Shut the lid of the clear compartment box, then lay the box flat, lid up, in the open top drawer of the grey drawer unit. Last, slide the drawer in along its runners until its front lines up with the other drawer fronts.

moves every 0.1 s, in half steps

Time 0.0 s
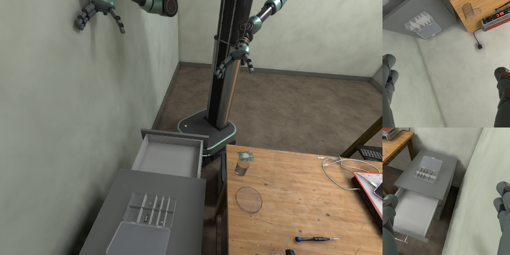C545 R419554438507552415403484482126t500425646i512574647m488574647e474553532 L553592424468542415579463452126t500575645i512426647m488426647e623523516

R502498502 L502498502t500499500i500501500m500501500
L494496492500496504500t500491500i500509500m500509500
L483494477502490508500t500488500i500512500m500512500
L470488455505484516500t500489500i500511500m500511500
L459482436509478524500t500494500i500502500m500502500
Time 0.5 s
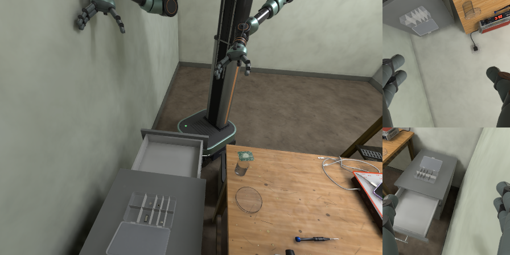C545 R419554438507552415403484482126t500425646i512574647m488574647e474553532 L549590419472542414585469457110t500564646i512437647m488437647e621529513

L450478424511474527500t500494502i500505501m500505501
L446476418512470531500t500502500i500504500m500504500
R500498502 L446474416512470533500t500500499i500504499m500504499
L450474420512474531500t500499498i500502499m500502499
L450472422512474533500t500496500i500502500m500502500
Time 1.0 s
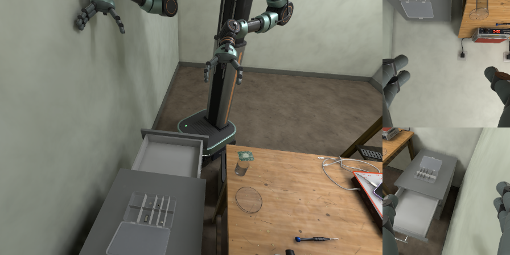C545 R419554438507553415403484482126t500425646i512574647m488574647e474553532 L534583394482544412598503482101t500561645i512442647m488442647e611549492

L452472422514474533500t500483501i500512501m500512501
R502498502 L452472422514474531500t500499500i500499500m500499500
L452472422512476531500i500497500m500497500
L452472422512476533500
L454470424512476533500
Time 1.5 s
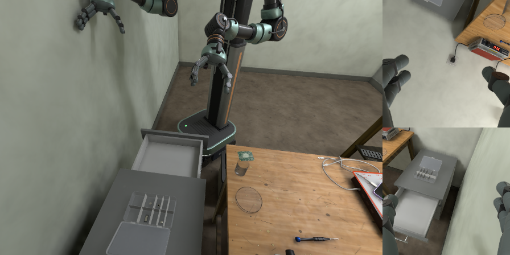C545 R419554438507553415403484482126t500425646i512574647m488574647e474553532 L521577371489550414593535508099t500558646i512443647m488443647e597559464

L452468424514476533500
L454470426514476531500
L452470422514474533500
L450470420514474533500
L450468420512476535500
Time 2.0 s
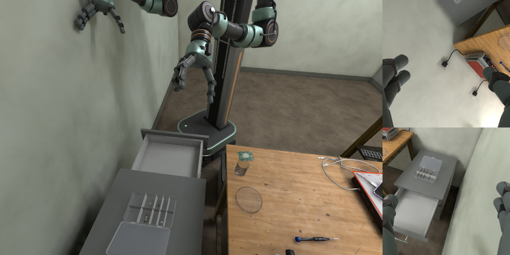C545 R419554438507553415403484482126t500425646i512574647m488574647e474553532 L507569349492558419573559534100t500559645i512442647m488442647e579558440

L452470422512476533500
L454470424514476533500
L454470424514476533500
L454468422512476533500
L454470426512478531500
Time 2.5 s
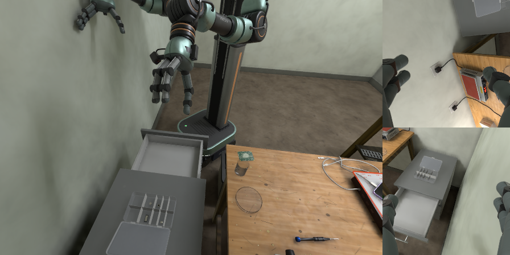C545 R419554438507553415403484482126t500425646i512574647m488574647e474553533 L494562327491564424541572556100t500559645i512442647m488442647e559548423

L454468426514478531500
L457470430512478531500
L465474442509480528500
L476480459509486520500
L487486479505494512500
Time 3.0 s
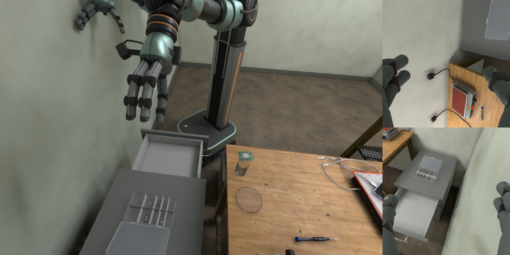C545 R419554438507553415403484482126t500425646i512574647m488574647e474553533 L485556310488570429513572568100t500559645i512442647m488442647e543532412

hold
hold
hold
hold
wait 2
L500494506
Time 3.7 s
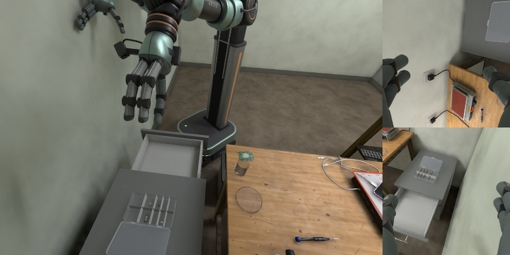C545 R419554438507553415403484482126t500425646i512574647m488574647e474553533 L485556310487569429512572568100t500559645i512442647m488442647e543531411

hold
hold
hold
hold
R500502502 L500502504
R500508502e498508498 L502508504e494506498
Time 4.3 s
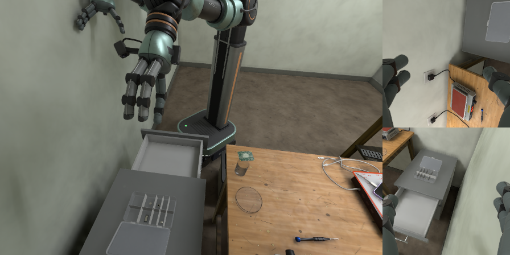C545 R419554438507553415403484482126t500425646i512574647m488574647e474553533 L484556310487569429512572568100t500559645i512442647m488442647e543531412

R502516504e498518498 L502514504e494514498
R502522504e498524498 L502518502e494520498
R500526502e496528498 L500524502e494524498
R500532502e496534498 L500532504e494532498
R500538504e496540500 L500538504e494536500
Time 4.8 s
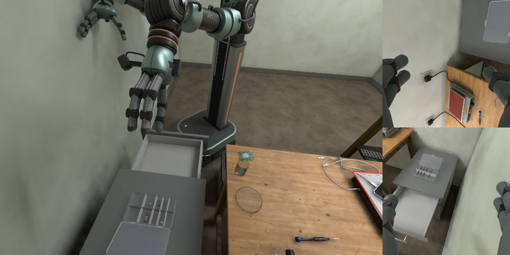C545 R419562438507553415403484482126t500425646i512574647m488574647e474560533 L484563310487569429512572568100t500559645i512442647m488442647e543539412

R502544504e498540500 L502542504e496538500
R502546504e500540500 L502544504e496538500
R502542502e498540500 L502542504e494536500
R500540502e496538500 L500540502e494536500
R500536502e496538498 L500536502e494534498
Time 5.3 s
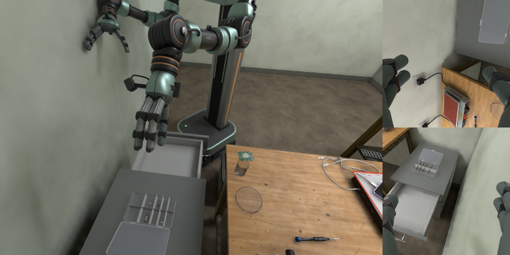C545 R420573438507552415403484482126t500425646i512574647m488574647e475572533 L485575310487569429512572568100t500559645i512442647m488442647e543550412

R500538504e496538498 L500534504e496536498
R500538504e498538498 L502536504e496536500
R500536504e496538498 L502536504e496536498
R502536502e496538498 L502536504e494536498
R502534502e498538498 L500534502e494534498
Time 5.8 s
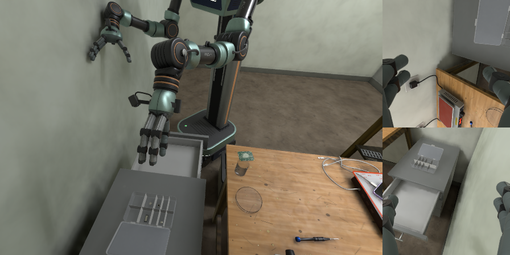C545 R419585438507553415403484482126t500425646i512574647m488574647e474582533 L485587310487569429512572568100t500559645i512442647m488442647e543561412

R500540502e498540498 L500538502e494536498
R500538502e496540498 L500536504e496538498
R500540504e498540500 L502538504e496538500
R500534504e498536498 L502532502e496534498
R502534504e498538498 L502534504e496534498
